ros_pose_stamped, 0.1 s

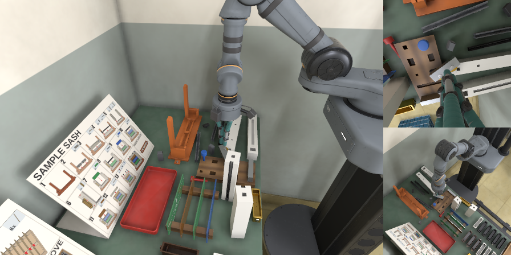R 470 -49 864, 0 0 -100, 44 -90 0, 2. Base. Camera 478 600 1468, 14 -76 -64, -99 -15 -3
pose: {position: {x: 0.4697, y: -0.0492, z: 0.8638}, orientation: {x: 0.974, y: 0.226, z: 0.000, w: 0.000}}
gripper: {position: 0.0019}
base: {forward: 0.0000, left: 0.0000, turn_left: 0.000}

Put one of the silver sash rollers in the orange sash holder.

pose: {position: {x: 0.4647, y: -0.0497, z: 0.8598}, orientation: {x: 0.982, y: 0.188, z: -0.009, w: 0.002}}
gripper: {position: 0.0421}
base: {forward: 0.0000, left: 0.0001, turn_left: 0.000}
